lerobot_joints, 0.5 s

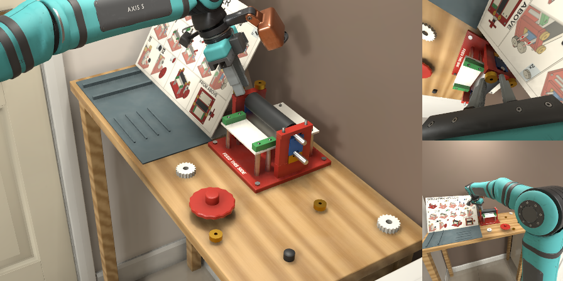R joints -10 3 94 -23 72 67, 738 37 143, 26 -33 -91, 78 62 -1, 28. Base. Camera -31 -902 837, 49 66 -57, 81 -59 0
{"j1.pos": -10.1, "j2.pos": 3.1, "j3.pos": 93.6, "j4.pos": -23.1, "j5.pos": 72.4, "j6.pos": 66.6, "grip.pos": 25, "forward.pos": 0.0, "left.pos": 0.0, "turn_left.pos": 0.0}

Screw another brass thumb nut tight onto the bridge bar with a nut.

{"j1.pos": -10.4, "j2.pos": 2.2, "j3.pos": 94.7, "j4.pos": -23.2, "j5.pos": 72.1, "j6.pos": 67.0, "grip.pos": 24, "forward.pos": 0.1, "left.pos": 0.0, "turn_left.pos": 0.0}
